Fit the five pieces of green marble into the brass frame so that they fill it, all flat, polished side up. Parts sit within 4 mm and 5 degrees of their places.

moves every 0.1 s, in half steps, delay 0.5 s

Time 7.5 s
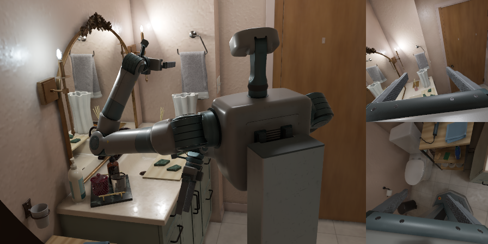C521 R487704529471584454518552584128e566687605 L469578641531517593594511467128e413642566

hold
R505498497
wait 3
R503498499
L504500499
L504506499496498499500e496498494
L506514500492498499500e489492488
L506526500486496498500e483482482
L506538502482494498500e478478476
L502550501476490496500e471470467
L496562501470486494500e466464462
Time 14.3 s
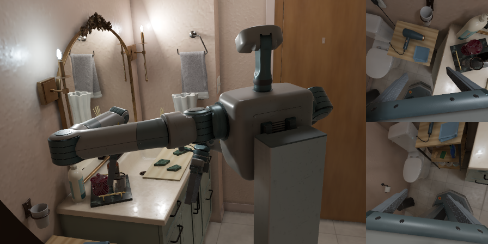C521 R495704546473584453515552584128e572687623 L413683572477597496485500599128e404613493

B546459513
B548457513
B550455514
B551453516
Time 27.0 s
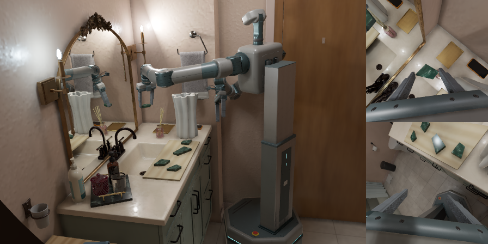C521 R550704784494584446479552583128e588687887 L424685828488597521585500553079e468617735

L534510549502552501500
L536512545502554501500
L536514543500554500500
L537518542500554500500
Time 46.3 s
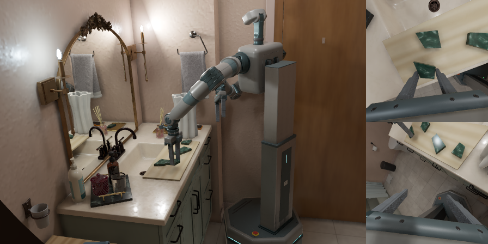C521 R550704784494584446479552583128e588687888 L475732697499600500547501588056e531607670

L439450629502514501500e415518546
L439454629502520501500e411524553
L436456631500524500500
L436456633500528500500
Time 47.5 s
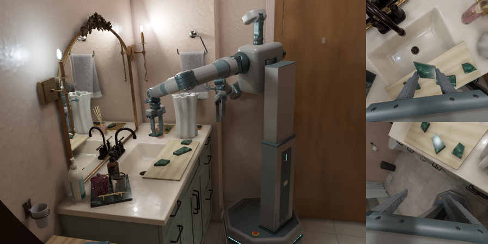C521 R550704784494584446479552583128e588686888 L445710756500600500565500576056e495613693

L450466639501534503500e429504620
L456468641501534503500e433500627
L460468643499534502500
L467470645499532502500
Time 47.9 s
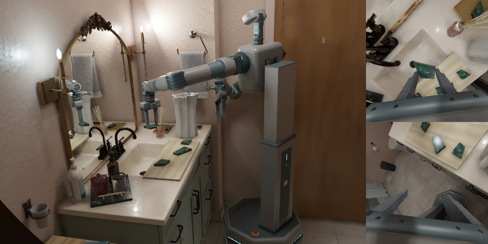C521 R550704784494584446479552583128e588686887 L437705774500600500578500563056e485614704

L473474647499530502500
L485478649502528501500
L498482649502526501500
L517492647502526501500
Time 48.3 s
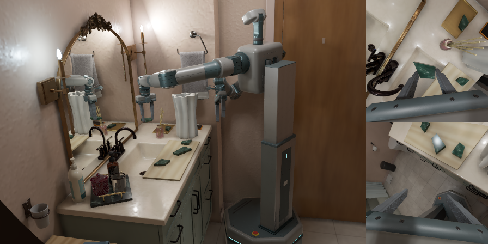C521 R550704784494584446479552583128e588687887 L429701796500600500588500547056e474616722

L536502642501526503500e483506623
L562524626501528503500e489512604
L583542605501530503500e495518580
L598570574500532500500
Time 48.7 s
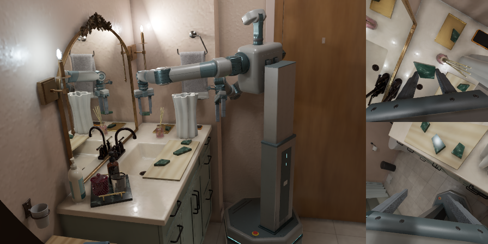C521 R550704784494584446479552583128e588687887 L424697819500600500595500532056e466616743

L600588548502532501500
L589602523500528500500
L577610510500524500500
L558610504501518498500
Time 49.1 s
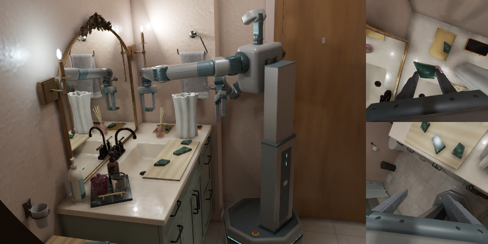C521 R550704784494584446479552583128e588686887 L429698841500600500598500518056e463616761

L544606502503514499500
L530596499
L520584498502506501500
L511566497
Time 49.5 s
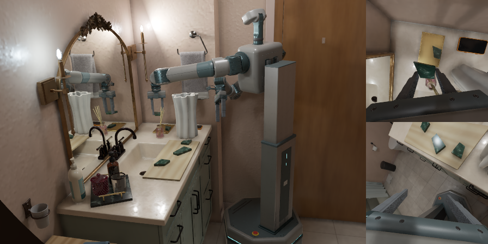C521 R550704784494584446479552583128e588686887 L445715849499600500600501500056e463624769

L507550498e504524520
L504532499
L504518499
hold
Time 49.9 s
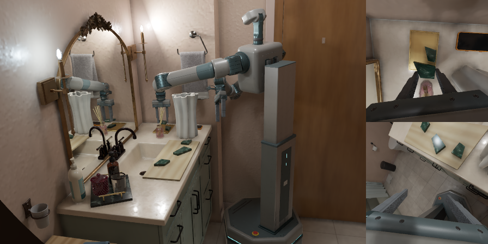C521 R550704784494584446479552583128e588686887 L450729849500600501600500494056e464630770

hold
hold
hold
hold
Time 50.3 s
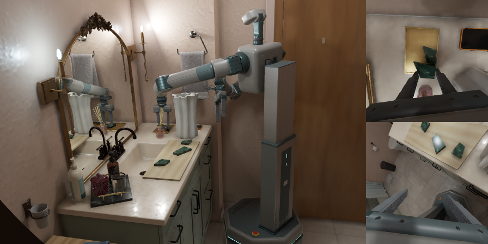C521 R550704784494584446479552583128e588687887 L451738849500600501600500493056e465634772

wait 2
L503498499498500499500
L503498499498502499500
L503502499
L503506499
L503510499498500499500
L503512499
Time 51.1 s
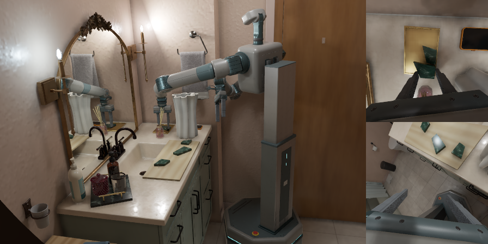C521 R550704784494584446479552583128e588687887 L451739849500600501600500493056e465635772

L504512501
L505510504499498502500
L505510504
L504510501
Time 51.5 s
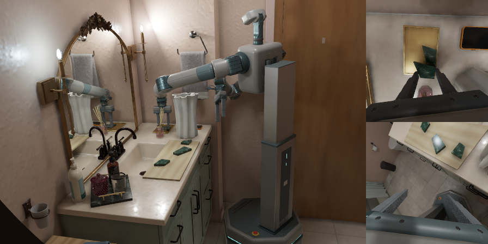C521 R550704784494584446479552583128e588687887 L451740848500600500600500492056e465635773

L504508499
L505506497
L505504497
L505504497500500500510
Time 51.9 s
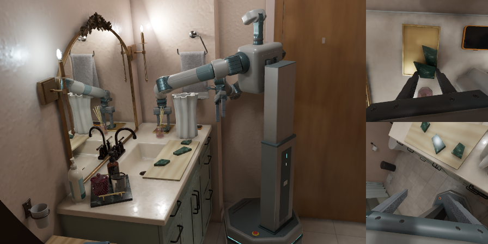C521 R550704784494584446479552583128e588687887 L451742849500600499600500493056e465637774

L504502499500500500506
hold
hold
hold
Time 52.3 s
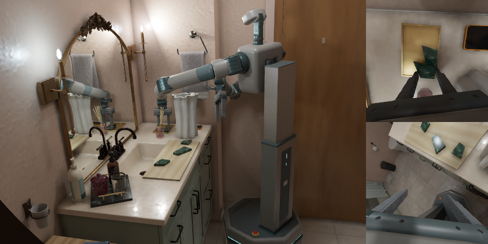C521 R550704784494584446479552583128e588687887 L451744849500600499600500493056e466637774

hold
L503492499
L503486499
L503476499
L504470499
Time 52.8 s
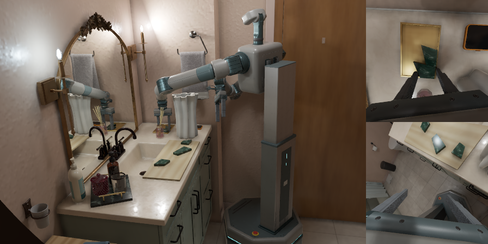C521 R550704784494584446479552583128e588687887 L451744849500600499600500493062e466638774

L504462499
L503454499
L500438500
L498424499502498501500
L497412497501498503500
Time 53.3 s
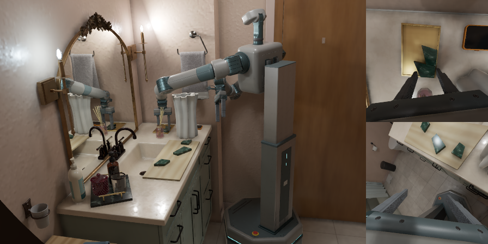C521 R550704784494584446479552583128e588687887 L451742848500600499600500493062e466637774

L495402496503496503500
L491396495504494506500
L487392494506492506500e494450467
L482390492508490509500e495444463
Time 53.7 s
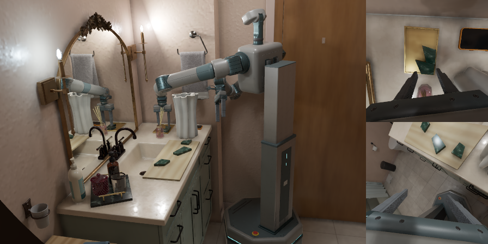C521 R550704784494584446479552583128e588687887 L451734848500600500600500493062e465633771

L476386490510488509500
L467378485512484514500
L458374482515480518500
L447370476520476521500
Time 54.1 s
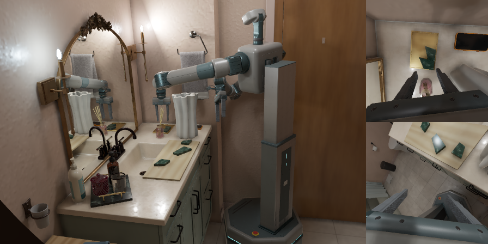C521 R550704784494584446479552583128e588687887 L449719848497600502600503496062e463626766

L438374471524472525500
L434388464527470528500
L433404455528468530500
L433426442530468531500
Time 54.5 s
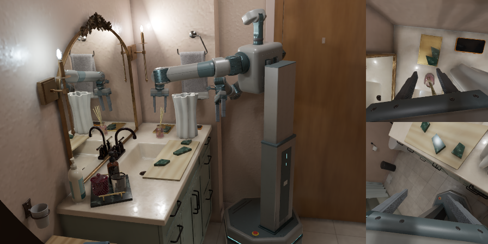C521 R550704784494584446479552583128e588687887 L445703846491599507600509503062e463619761

L436446424530470531500
L448476401527474528500
L464504379522478524503
L487528365516484516500
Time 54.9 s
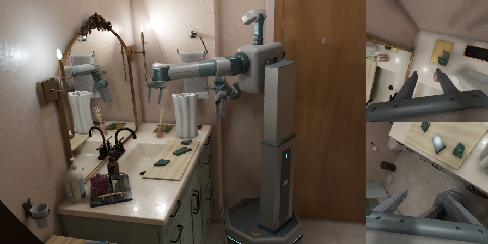C521 R550704784494584446479552583128e588687887 L435684842477596517596520519062e465613749

L507546361510488508505
L528556364504492501500
L542562366501492496508
L554566373501492492500
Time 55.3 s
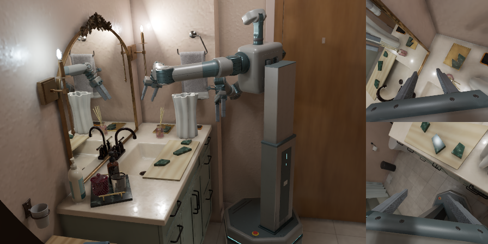C521 R550704784494584446479552583128e588687887 L425677830459587526587530538062e469612732

L562568375500492487511
L571570380501492485500e573492419
Re496504499 L576570384501490485514e573492425
L585574389501488484500e570492433
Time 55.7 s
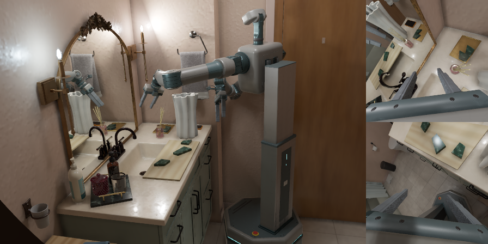C521 R550704784494584446479552583128e588687887 L425684808453584528583532545077e480614711

Re499500497 L591574395502486482514e569490438
L599576402504482480500
L604576408504480480509
L608576413506478481500
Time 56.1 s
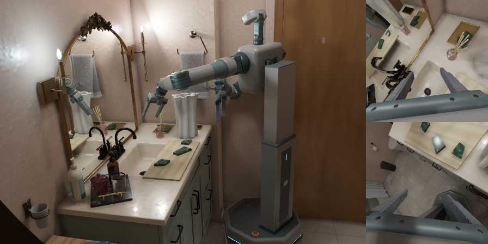C521 R550704784494584446479552583128e588687887 L435695789457586526583527549100e491613697

L613576419506476481500e555492461
L617576427506474481500e549498467
L618578435506474481500e543506472
L610572446506474483500
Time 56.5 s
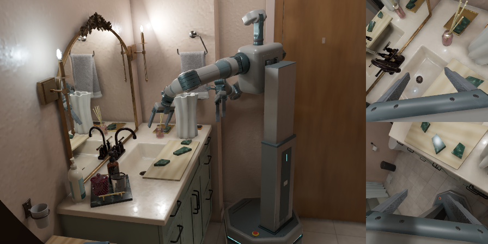C521 R550704784494584446479552583128e588687887 L448707772463590524581518556124e503612686

L598566456506476487500
L578554469505480491500
L559544479502486492500
L540532488502492494500
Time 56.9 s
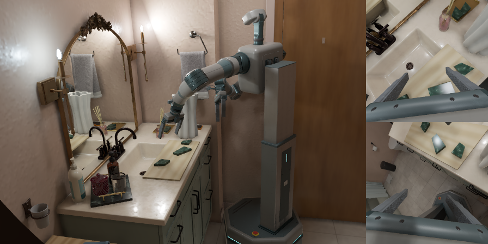C521 R550704784494584446479552583128e588687887 L465719760469592523574509567125e512610680

L523522493
L511512497501498498500
hold
L504500499
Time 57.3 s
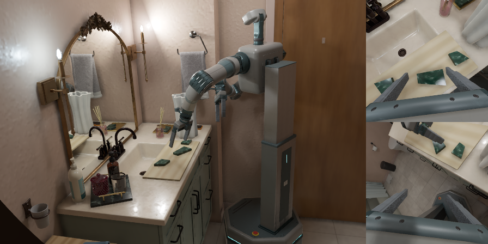C521 R550704784494584446479552583128e588687887 L480731753472593522565501576125e518613676

hold
hold
L506512500
L509524499500498500500
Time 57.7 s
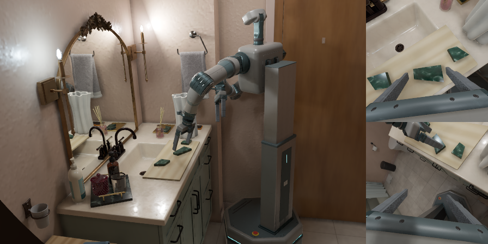C521 R550704784494584446479552583128e588687887 L483734752473594522563500577125e518614676

L509534499
L505534497
L503528499
L503520499
L504512499
L504506501
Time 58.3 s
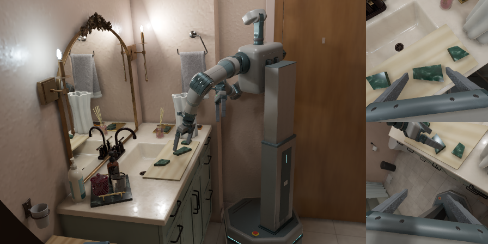C521 R550704784494584446479552583128e588687887 L483735752473594522563500578125e517615676

hold
L502500501
hold
L503498499500500500460
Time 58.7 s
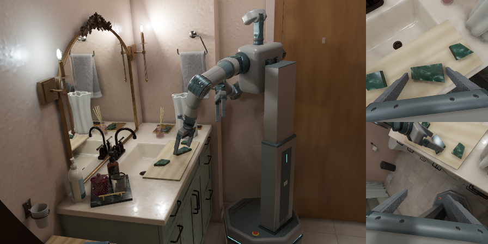C521 R550704784494584446479552583128e588687887 L484741751473594522563500578125e515618678

L504498499500500500460
L504498499500500500460
L504498499500500500490
L504498501500500500490
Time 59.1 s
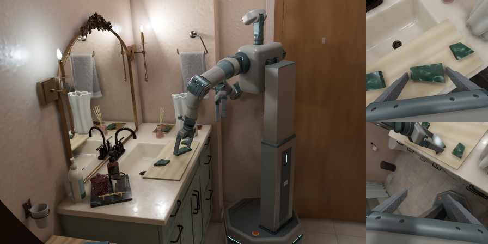C521 R550704784494584446479552583128e588687887 L484741752473594522563500578125e514618678

L504494501500500500490
L504488501
L502476501
L503468499
L503466499
L504468499
L502476501
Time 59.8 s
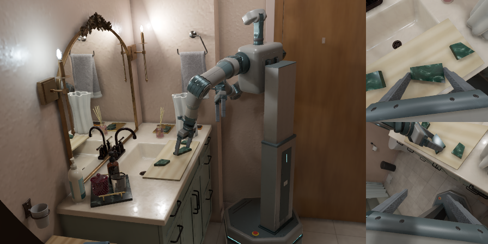C521 R550704784494584446479552583128e588687887 L484741752474594522562500578108e514618678

hold
hold
hold
L504496501
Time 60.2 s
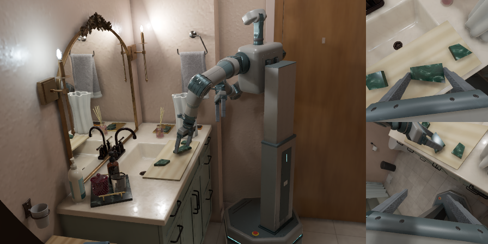C521 R550704784494584446479552583128e588687887 L484738751474594521563500578108e516616677

hold
L504494501
L496488505499498502500
L486478512
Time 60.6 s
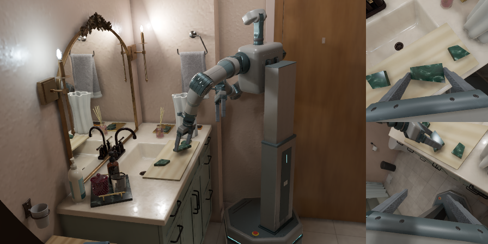C521 R550704784494584446479552583128e588687887 L484735751474594521563500578108e517615676

L466468527500494500500
L445460539500490500500
L419456555500486500500
L400456566499486502500
L389456575499488502500
L384458578
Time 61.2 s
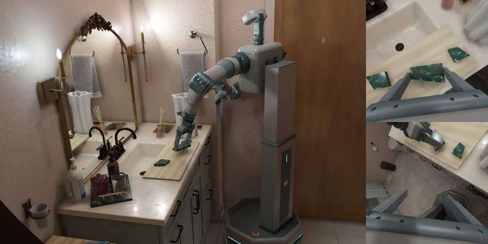C521 R550704784494584446479552583128e588687887 L482733753473594521562500579108e517614677

L383458580501494503500
L383460582502498501500
L384460584502502501500
L384462584501506503500
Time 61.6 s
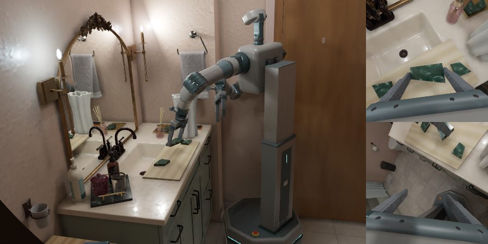C521 R550704784494584446479552583128e588687887 L470728761472594519556500583108e510614681

L387462587499510502500
L390464590499514502500
L394464598499518502500e428496592
L399464604501522503500e430490599
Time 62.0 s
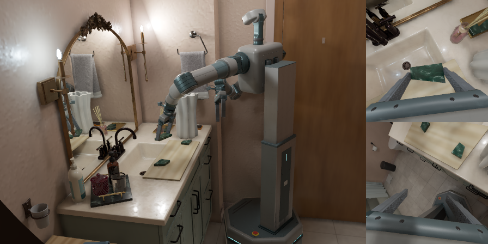C521 R550704784494584446479552583128e588687887 L451722773472594518554500584108e497615691

L409462611501528503500
L421464619501534503500
L439468627499540502500
L459472638501544503500
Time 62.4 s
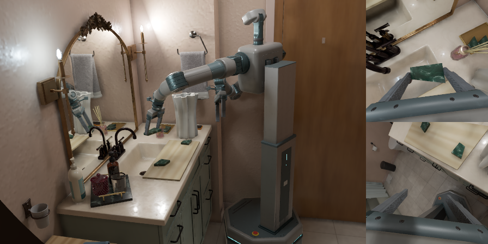C521 R550704784494584446479552583128e588687887 L433718787473594520559500581108e486616703

L484478644501548503500
L509482646501550503500e458498617
L535490644501550503500
L555496642500550500500
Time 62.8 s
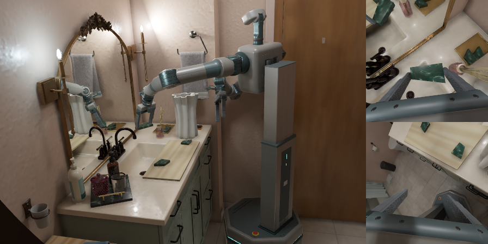C521 R550704784494584446479552583128e588687887 L417712807477594525573500569108e473614723

L570502634500550500500
L582510630500552500500
L590518622502550501500
L596526618502550501500e490518594
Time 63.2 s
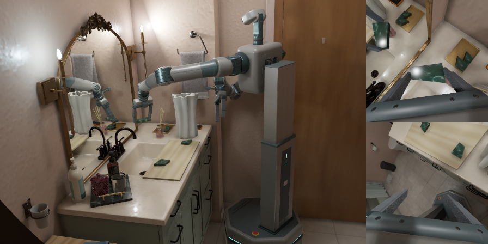C521 R550704784494584446479552583128e588687887 L416710829484594530588500547108e467614740

L601534611502550501500
L600544606502552501500
L599560598500550500500
L591572589500548500500
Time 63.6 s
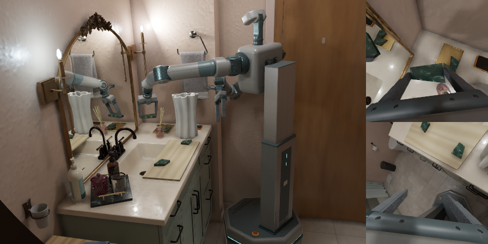C521 R550704784494584446479552583128e588687887 L425711847491594533597500525108e464615752

L576580571500538500500
L559582551502530501500
L539572530502518501500
L523556514502510501500
